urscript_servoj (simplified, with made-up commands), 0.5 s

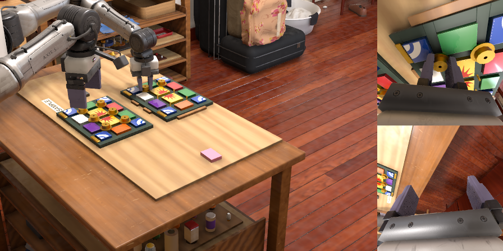R joints 114 45 -87 107 112 -103 65, 460 -203 358, 0 0 -100, 0 -100 0, 94. L joints 96 81 -114 108 85 -72 141, 414 486 48, 0 0 -100, 92 40 0, 24. Torso joints 229. Base. Camera 941 -1415 991, -17 85 -49, 98 19 -1
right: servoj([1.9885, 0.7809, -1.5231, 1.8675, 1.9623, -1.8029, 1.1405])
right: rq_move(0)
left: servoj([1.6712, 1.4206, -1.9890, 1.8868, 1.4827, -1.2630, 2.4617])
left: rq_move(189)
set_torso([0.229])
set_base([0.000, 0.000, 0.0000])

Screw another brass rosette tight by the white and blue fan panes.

right: servoj([1.9885, 0.7801, -1.5205, 1.8661, 1.9632, -1.8056, 1.1408])
left: servoj([1.7022, 1.4201, -2.0218, 1.8883, 1.4867, -1.2594, 1.3180])
left: rq_move(212)
set_torso([0.228])
